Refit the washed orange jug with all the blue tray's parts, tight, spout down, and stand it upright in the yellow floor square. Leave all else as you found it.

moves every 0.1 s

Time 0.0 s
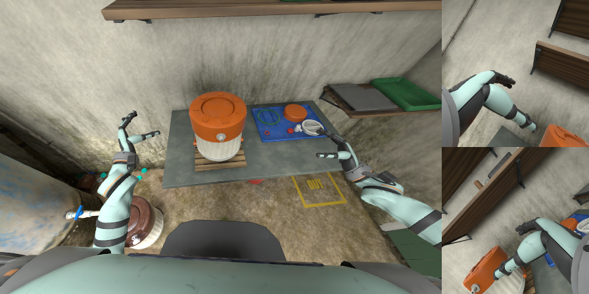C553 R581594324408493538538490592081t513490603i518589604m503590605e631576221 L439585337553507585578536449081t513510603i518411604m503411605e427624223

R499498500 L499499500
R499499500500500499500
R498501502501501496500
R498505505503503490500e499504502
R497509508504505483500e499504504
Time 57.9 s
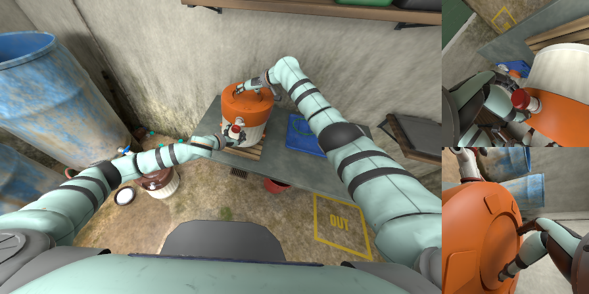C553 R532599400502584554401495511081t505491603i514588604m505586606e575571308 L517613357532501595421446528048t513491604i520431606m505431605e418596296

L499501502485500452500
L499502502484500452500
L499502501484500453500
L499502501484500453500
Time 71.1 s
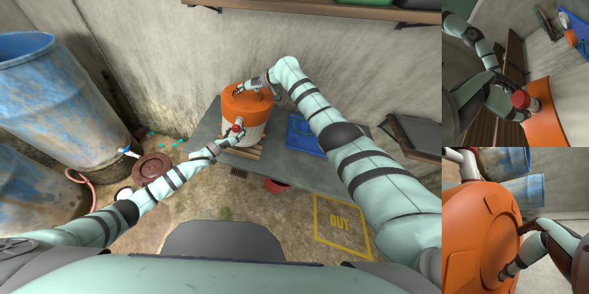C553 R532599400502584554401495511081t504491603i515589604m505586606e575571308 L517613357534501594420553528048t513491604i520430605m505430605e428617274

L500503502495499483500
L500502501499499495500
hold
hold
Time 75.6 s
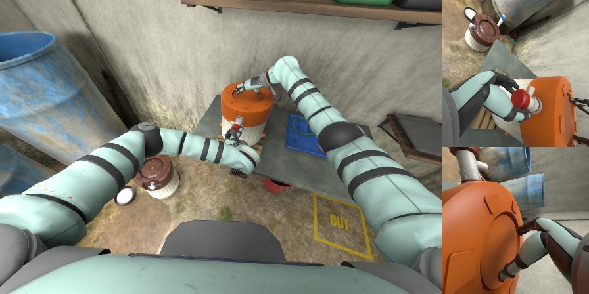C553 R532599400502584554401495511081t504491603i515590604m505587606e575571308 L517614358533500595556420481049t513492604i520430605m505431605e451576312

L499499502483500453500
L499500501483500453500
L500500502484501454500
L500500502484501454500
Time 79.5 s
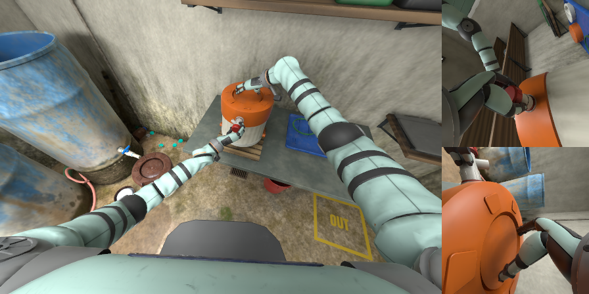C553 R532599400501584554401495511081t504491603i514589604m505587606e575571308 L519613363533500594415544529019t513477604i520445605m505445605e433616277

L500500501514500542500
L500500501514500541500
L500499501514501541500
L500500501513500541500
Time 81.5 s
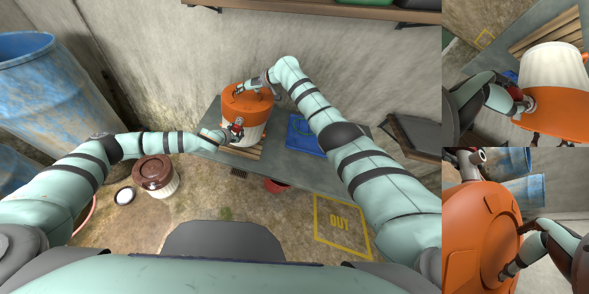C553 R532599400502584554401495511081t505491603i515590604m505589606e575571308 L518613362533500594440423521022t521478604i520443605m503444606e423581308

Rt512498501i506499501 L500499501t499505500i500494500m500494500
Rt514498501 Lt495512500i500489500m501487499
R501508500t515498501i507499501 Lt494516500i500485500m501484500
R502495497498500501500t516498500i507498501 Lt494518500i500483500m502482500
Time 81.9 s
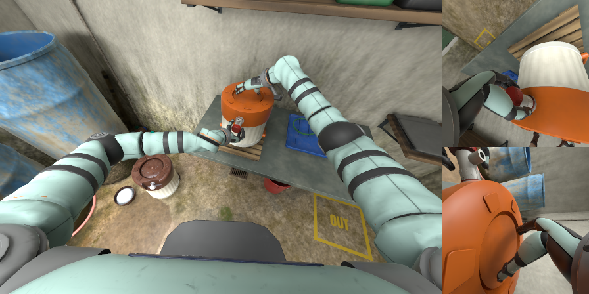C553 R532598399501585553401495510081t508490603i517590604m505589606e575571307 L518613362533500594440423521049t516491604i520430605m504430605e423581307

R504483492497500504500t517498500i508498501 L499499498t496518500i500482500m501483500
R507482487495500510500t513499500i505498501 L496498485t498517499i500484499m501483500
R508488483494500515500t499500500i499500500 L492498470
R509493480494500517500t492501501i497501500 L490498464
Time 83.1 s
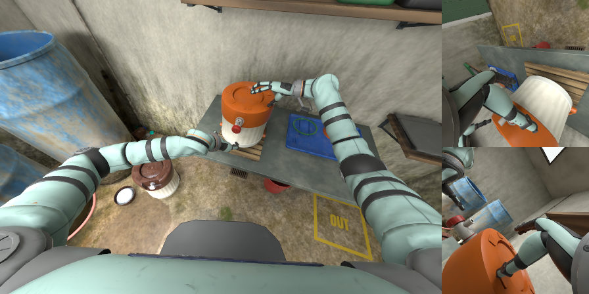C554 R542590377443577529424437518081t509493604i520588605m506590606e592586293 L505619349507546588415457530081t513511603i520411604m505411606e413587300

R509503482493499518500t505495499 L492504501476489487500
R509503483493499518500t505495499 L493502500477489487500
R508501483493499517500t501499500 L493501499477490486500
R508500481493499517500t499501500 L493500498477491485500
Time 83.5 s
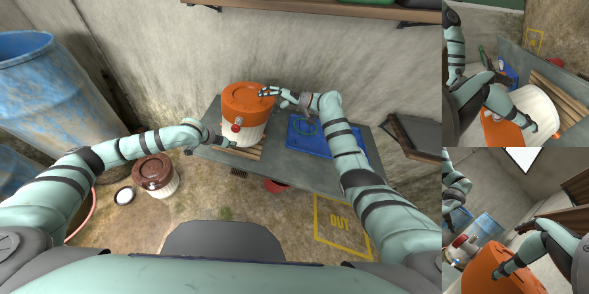C554 R545591370427564522440424524081t515488603i520588605m506590606e594594286 L502621348507571570405483526081t513511603i520411604m505411606e410585299

R508501480493499517500 L493498497477492485500
R508502479494499517500 L494496497478492484500
R508502479494499517500 L494495498478492483500
R509503480493499517500e490519484 L493493497478494483500
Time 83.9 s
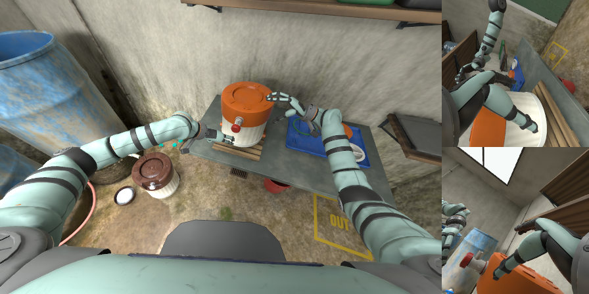C554 R550592360411542515464413533081t513489603i520588605m506590606e594602278 L500621346521589540402518513081t513511603i520411604m505411606e406584297

R508504481493498517500e485521485 L492491498479494482500
R508505481493498517500e484520485 L491490499479494481500
R508505480494499517500e483519484 L489488499480495480500
R507504480494499517500e481517483 L487486500481496479500
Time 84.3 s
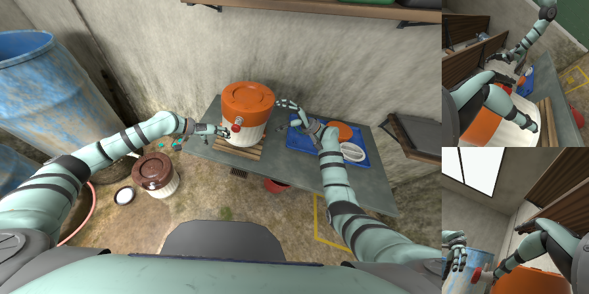C554 R554593351402519510487410542081t513490603i520588605m506590606e588611270 L496616345546588514412547494081t513511603i520411604m505411606e401586293

R507504480493499517500e480516484 L486485500482496478500
R507505480493499517500e480515484 L483484501483496477500
R507505482494499516500e484512484 L480484501483496476500
R504502489497499510500 L477483502484496476500e507528477
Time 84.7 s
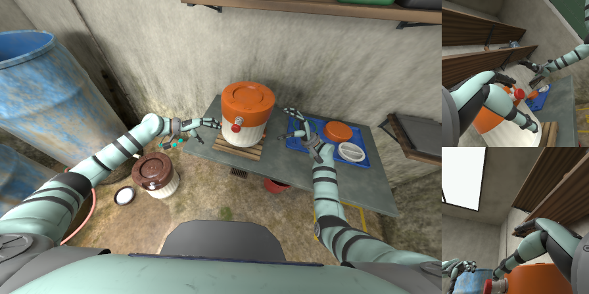C554 R557595345400498509506414550081t513490603i520588605m506590606e580618262 L490609346570571499431568476081t513511603i520411604m505411606e400595285

L473483503486496475500e514533475
L469485503487496474500e519533474
R500499499500500500500 L465486502488495474500e522531475
L461487501490495473500e525528476
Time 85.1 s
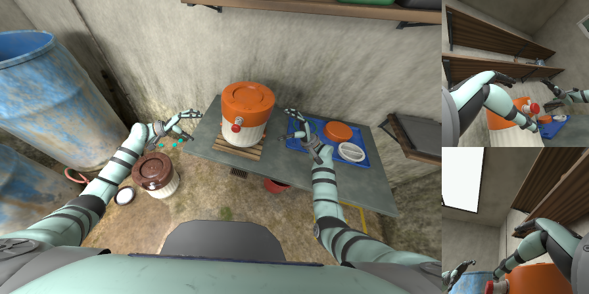C554 R557595344400495508508414551081t513490603i520588605m506590606e579618261 L475600348594534493467583454081t513511603i520411604m505411606e407608273

L457489499491495473500e527525479
L453491497492494473500e529522481
L454494496494494475500e526517485
L472497497497496484500
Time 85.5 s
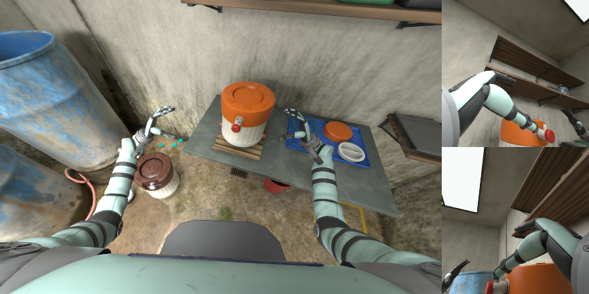C554 R557595344400495508508414551081t513490603i520588605m506590606e579618261 L455596348600496501503583444081t513511603i520411604m505411606e418617265

hold
hold
L501499498
hold
hold
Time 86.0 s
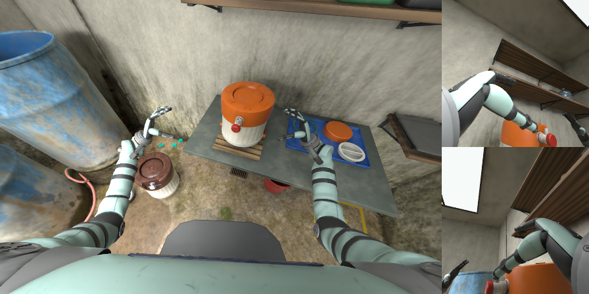C554 R557595344400495508508414551081t513490603i520588605m506590606e579618261 L454596348600494501505583444081t513511603i520411604m505411606e419618264

L501498498
L501497497
L500497496
hold
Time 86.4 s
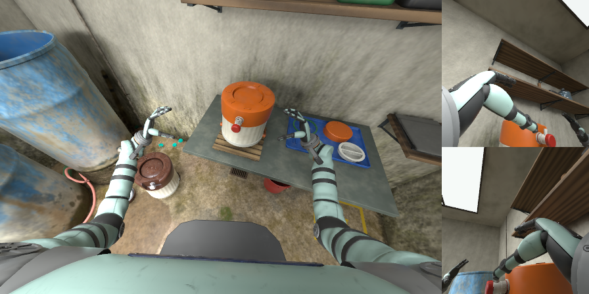C554 R557595344400495508508414551081t513490603i520588605m506590606e579618261 L455595347600494501505583444081t513511603i520411604m505411606e419618263

hold
hold
R500500499 L500500499
R500505499e499506501 L500505499e505507502
R500512499e499514501 L501511499e508516502
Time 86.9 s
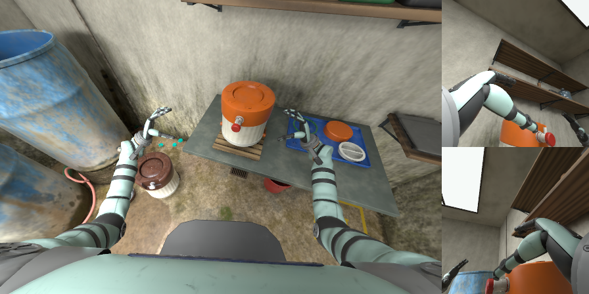C554 R557596344400495508508414551081t513490603i520588605m506590606e579618261 L455596346600494501505583444081t513511603i520411604m505411606e420618263

R500518500e499521501 L501518500e507523502
R500522500499500500500e499524501 L500522500e506525502
R500525499e499524501 L500525499e506525501
R500522499e500523501 L500522499500500500500e504523501
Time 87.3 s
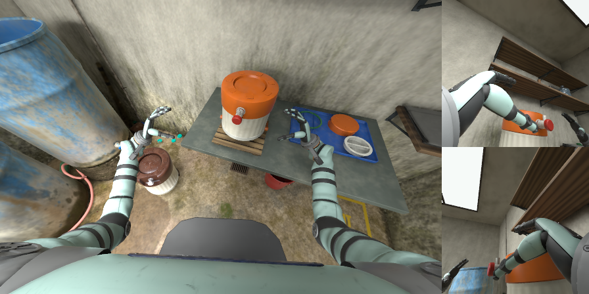C555 R557597341400495508508415552081t513490603i520588605m506590606e578618258 L454597344600494501505583444081t513511603i520411604m505411606e423618261

R500518499e500522501 L500518499e502522501
R500517498e500522501 L500517498e502522501
R500518499e500522501 L500518499e502522501
R500518499e501522501 L500518499e501522501
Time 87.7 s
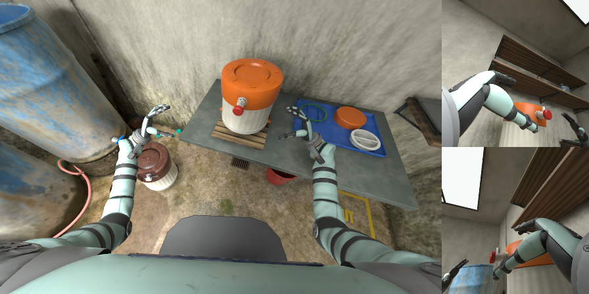C557 R556596338400495508508415552081t513490603i520588605m506590606e578618255 L454596340600494501505582444081t513511603i520411604m505411606e423619258

R500518499e501522501 L500517499e501522501
R500518499e501522501 L500518499e501522501
R500517499e501522501 L500517499e501522501
R500517498e500523501 L500517499e501523501
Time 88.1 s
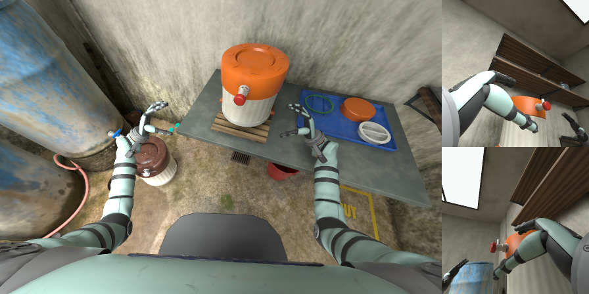C558 R556595333400496508508415552081t513490603i520588605m506590606e578618251 L454595336600495501505582444081t513511603i520411604m505411606e424619253

R500515498e501523501 L500516498e501523501
R500511499e502523501 L500511498e500523501
R500504499501500500500e501515502 Le500516502
R500499498
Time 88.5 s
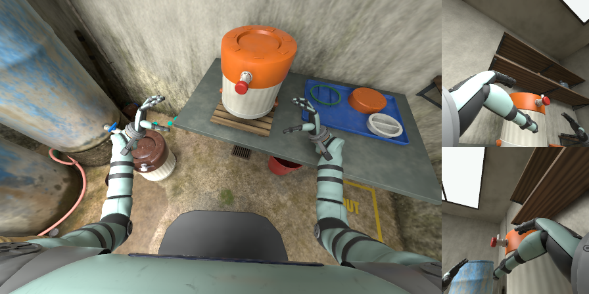C560 R556591329400496508508414551081t513490603i520588605m506590606e579619246 L454591332600495501505582444081t513511603i520411604m505411606e423620249

hold
R500499498
hold
hold
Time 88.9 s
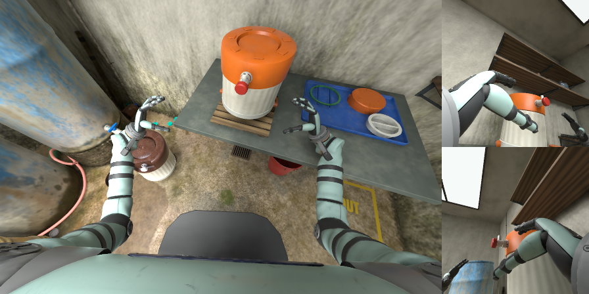C560 R556591330400496508508414551081t513490603i520588605m506590606e579620247 L454591332600494501505583444081t513511603i520411604m505411606e424620250

B502498501
B510493502
B520485505
B530477507
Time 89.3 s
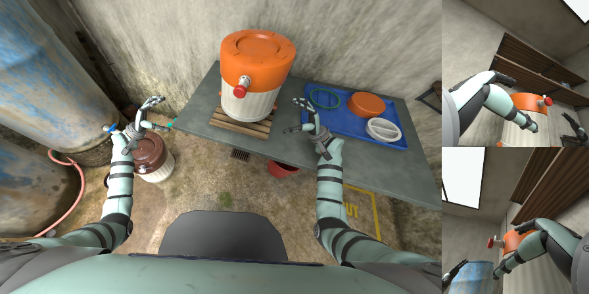C560 R557591330400496508508414551081t513490603i520588605m506590606e579620247 L454591333600494501506583444081t513511603i520411604m505411606e424620250

B538471509
B544467511
B548464512
B549463512
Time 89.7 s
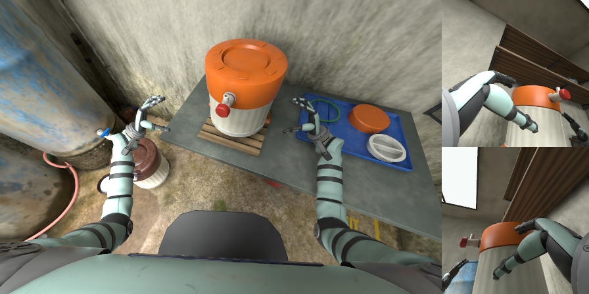C560 R556591330400495508508414551081t513490603i520588605m506590606e576619244 L454591332600494501505582444081t513511603i520411604m505411606e421620248

B548464512
B545467511
B539471509
B531477507
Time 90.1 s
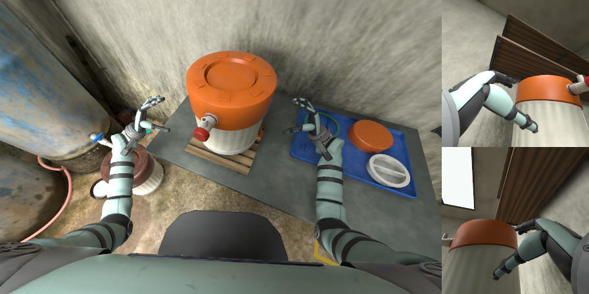C560 R556592329400495508508415551081t513490603i520588605m506590606e578619246 L454591332600495501505582444081t513511603i520411604m505411606e423620248

B522484506
B511491503
hold
hold
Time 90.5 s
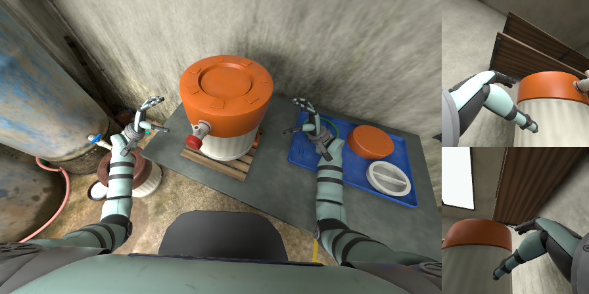C560 R556591329400495508508414551081t513490603i520588605m506590606e578620245 L453591331600494501505582444081t513511603i520411604m505411606e423620248

hold
hold
L501500502
hold
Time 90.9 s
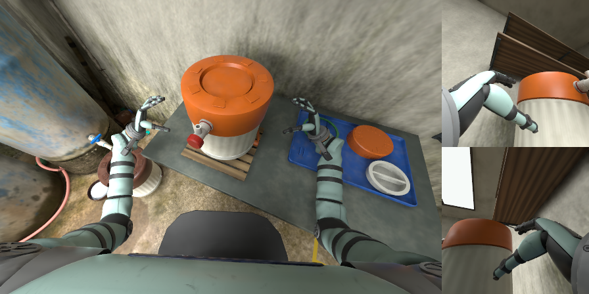C560 R556591329400495508508414551081t513490603i520588605m506590606e578619247 L454591332600494501505582444081t513511603i520411604m505411606e423620249

hold
hold
hold
hold
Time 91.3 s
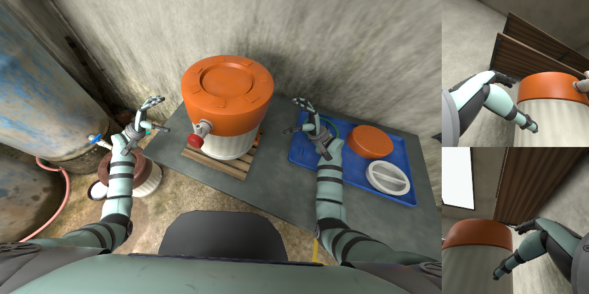C560 R556591330400496508508414551081t513490603i520588605m506590606e579619247 L454591332600494501505583444081t513511603i520411604m505411606e424620250

Lt500501499i500498499
Lt500506497i499492496m500495497
Lt500513493i499485491m499488493
Lt498517489i498481487m499482488
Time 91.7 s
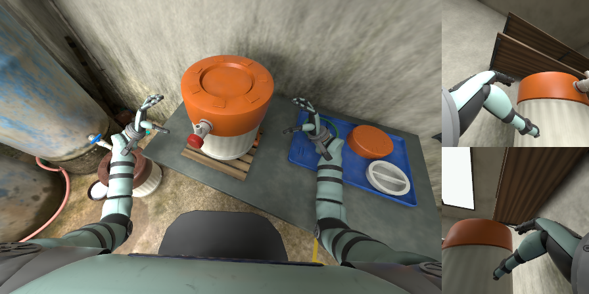C560 R556591329400496508508414551081t513490603i520588605m506590606e579619247 L454591332600494501505583444081t513519599i519403601m505403601e424620249

Lt499515489i499483488m498487491
Lt500509492i499491491m499489492
hold
Lm500497497
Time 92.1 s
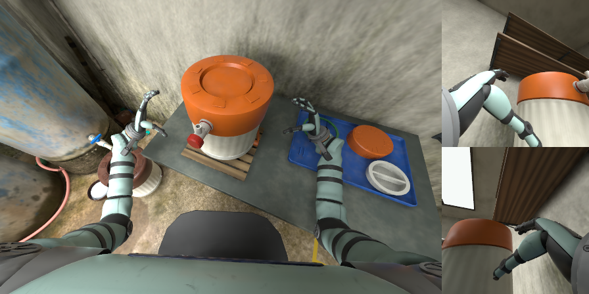C560 R556591329400496508508414551081t513490603i520588605m506590606e579619247 L454591332600494501505583444081t513531590i518391591m504390592e424620249

Lt500501499i500499499
Rt500499500i500503499
Rt500494498i499509496m499505498
Rt498486493i498515491m499512493
Rt499482489i498521486m498517488
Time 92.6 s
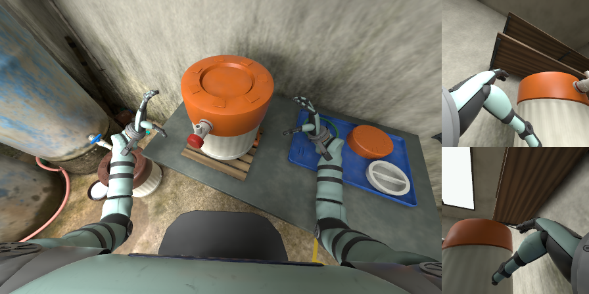C560 R556591329400496508508414551081t512481599i519597601m505597602e579619247 L454591332600494501505583444081t513531589i518390590m504390591e424620249

Rt498485489i499515489
Rt499491491i499510491m499511491
Rt499496495i500506493
Ri500504495
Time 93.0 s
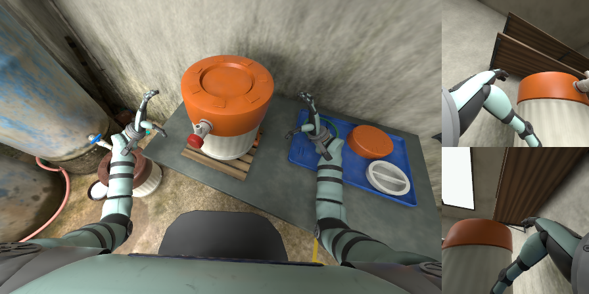C560 R556591329400496508508414551081t511469590i518609592m504610592e579619247 L454591332600494501505583444081t513531589i518390590m504390591e424620249

Rt502499499i500501498
R493499501504500500500 L507499501504500500500
R482501505509500500500 L517501505511500500500
R475503508512500500500 L524503508514500499500
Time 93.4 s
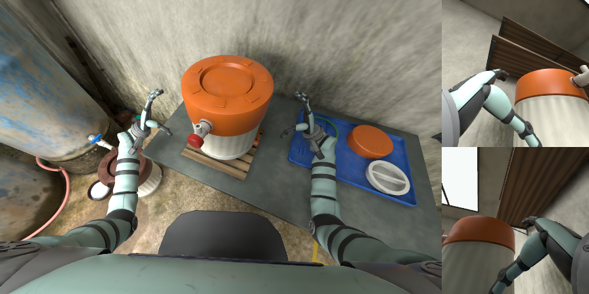C560 R551592331400494507508410543081t513469589i518610590m504611591e576619250 L459592334600494500506588453081t513531589i518390590m504390591e426620253

R474503509512500500500 L525503509515501499500
R474502509512500500500 L525502509515501500500
R474502508513499500500 L525502508515500500500
R476501505510499499500 L523501505511500500500
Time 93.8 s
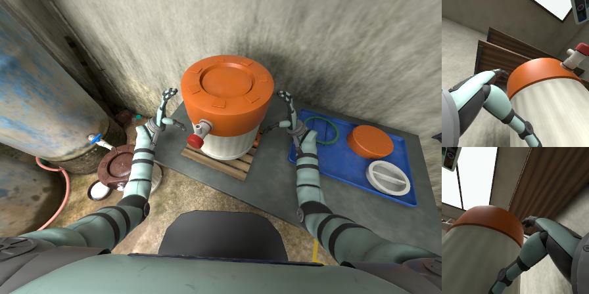C560 R539594335400493505508404525081t513469589i518610590m504611591e568618258 L470594338600493498507596474081t513531589i518390590m504390591e434618262

R480499502 L520499501505500500500
R484498500 L516498498
R487498499 L513498497500500501500
R489499499 L511498498
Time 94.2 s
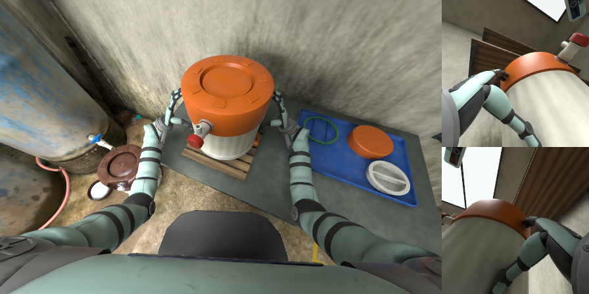C560 R533594336400494505507403524081t513468588i518610590m504611591e564617259 L476594338600494498505597476081t512532589i518390590m504390591e438617264

R489499499 L511499499
R489499499 L512499499
Rt500501501m500499501
Ri500498502 Lt499499501
Ri501497502m500498502 Lm500503502
Rm500497502 Lm499503503
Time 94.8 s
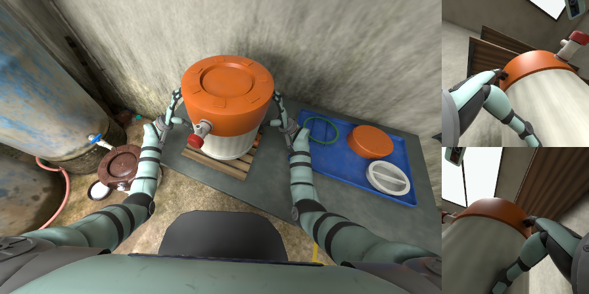C560 R533594336400496505506403524081t513468588i517612588m503612589e565617259 L476594338600496498504597476081t513532588i518389589m504387589e438617264

R490494499t499501501i501496502 L511494498i499502501
R490487499i500496503 L511487498t499498501i499502502m499504504
R489481499m500497503 L510481498
R489480498t500502502 L510479497m501505504
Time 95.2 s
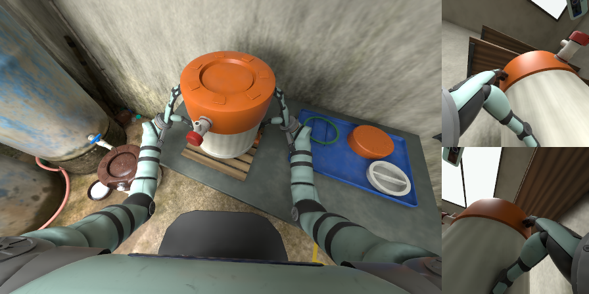C560 R533590335400495505506403524081t512468588i518611588m503612590e564617258 L476590337600495498504597475081t511532588i517389589m502387589e438617263

R489480497496500503500m500496503 L510479496496500498500t502498502i501502502
R489480497489501503500i501496503 L510480497489500498500m501506504
R489484498485500502500m501496503 L511485497484500498500t503498502m501506504
R490491498483500503500t501502503i501496504 L511492497483500498500
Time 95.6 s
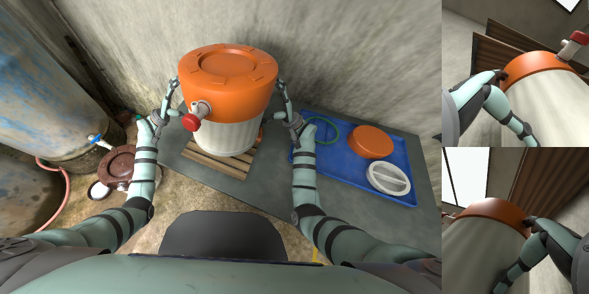C560 R533583335400496506507408538081t512468588i517611589m503612590e565619255 L476584338600495499504592461081t511532588i517389590m503387590e438619260

R490496498480501503500t501502503m501495503 L511496497480500499500t503498503i501502501m502507504
R489497498476500503500e505506481 L510497497475500499500t503498503
R489497498473500503500m501495502e523503481 L510496497473500499500e480503482
R489497498472501503500t502503503m502495502e531500482 L511496497472500499500m502508504e467499485
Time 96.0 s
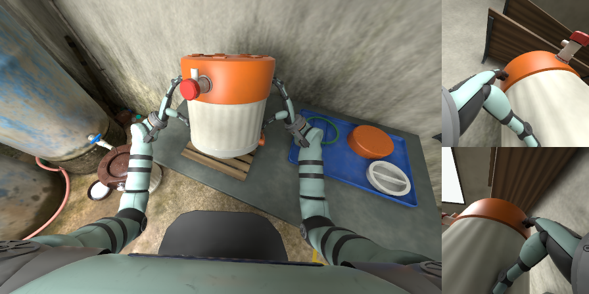C560 R533583336400497508508428569081t512468588i517611589m502611591e572620247 L476583338600497500503573431081t512532588i518390590m503388590e430620252

R489498497473501503500e531497486 L511498496472499499500t503497503
R489497497473501503500i502495503e534493492 L511498496472499500500t504497503
R489497498472501502500e540486498 L511497497472499500500m502509505
R489497498472501502500t503503504e549475505 L511497497472499500500t504497504
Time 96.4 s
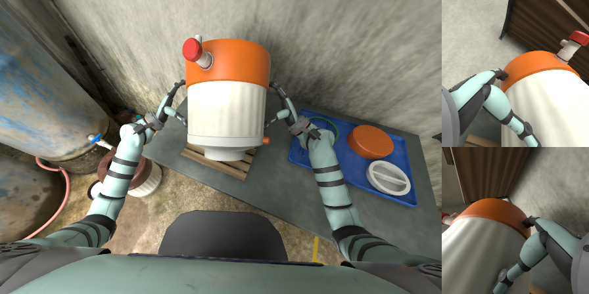C560 R533584336400499509509464593081t512468588i517611589m503611590e591616243 L476584338600499502502536407081t512532588i517390589m503388589e410615250

R489497498473501502500e553465512 L511497497472499500500
R489497497474501502500i503495504m502495503e539468515 L511497496473499500500i502502502e458463520
R488497497473501502500 L511497496473499499500m503510506e481478516
R489498498472502502500i503494504m503495504 L510498497472498500500t506496504i502503502e497491514
